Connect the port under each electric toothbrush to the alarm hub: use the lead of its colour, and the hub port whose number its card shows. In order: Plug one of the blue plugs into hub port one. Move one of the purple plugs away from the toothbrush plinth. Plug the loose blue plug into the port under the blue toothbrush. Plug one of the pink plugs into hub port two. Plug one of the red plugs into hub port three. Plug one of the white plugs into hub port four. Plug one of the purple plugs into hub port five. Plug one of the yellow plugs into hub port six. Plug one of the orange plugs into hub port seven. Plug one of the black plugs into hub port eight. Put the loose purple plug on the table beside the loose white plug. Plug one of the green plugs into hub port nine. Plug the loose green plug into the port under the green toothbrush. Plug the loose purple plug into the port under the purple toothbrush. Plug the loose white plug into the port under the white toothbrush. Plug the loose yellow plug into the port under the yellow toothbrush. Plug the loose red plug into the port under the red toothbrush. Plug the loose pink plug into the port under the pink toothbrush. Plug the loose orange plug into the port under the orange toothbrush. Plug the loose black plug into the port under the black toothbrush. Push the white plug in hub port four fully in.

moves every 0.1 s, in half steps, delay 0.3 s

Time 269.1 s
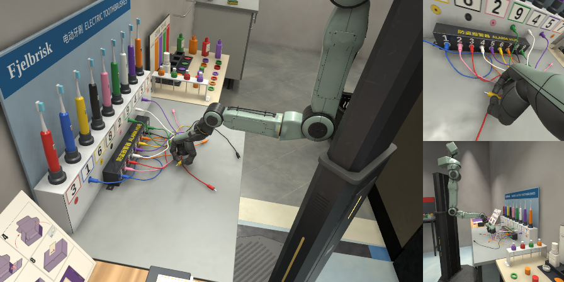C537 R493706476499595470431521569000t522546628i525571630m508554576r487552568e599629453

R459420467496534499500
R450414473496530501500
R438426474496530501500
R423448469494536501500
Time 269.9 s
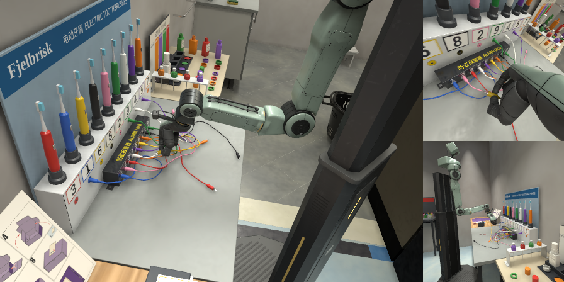C537 R473682460483594469477527593000t522546628i525571630m508554576r487552568e579630456

R434526473497532503500
R450530479499526502500
R466526486500518502500
R480516493500510502500
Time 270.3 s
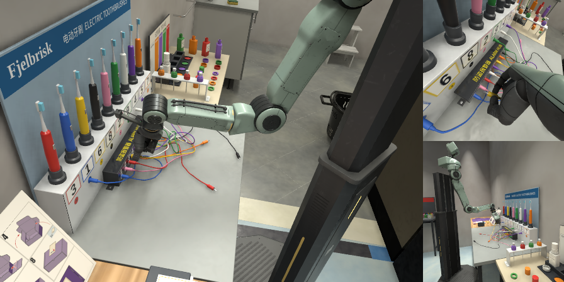C537 R452683452472592473509530595000t522546628i525571630m508554576r487552568e554624451

R491508496500506502500
R498502499t502507497i501493497
Rt501504498i500496498m500500499r500500499
Rt501503499
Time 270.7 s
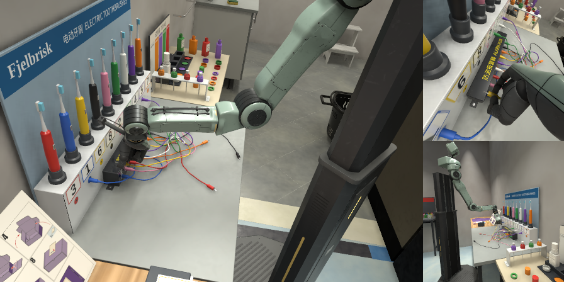C537 R443689449467592477523531592000t522546628i525571630m508554576r487552568e543619448

hold
hold
R485500499500498498500t501504498
R473502498
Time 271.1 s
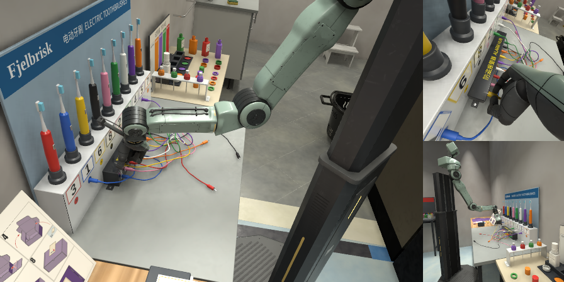C537 R442689448467592478524531592000t522546628i524571630m508554575r487552567e542619448

R467502498500498498500r500500501
R467502500500498498500
R473498500
R482498502
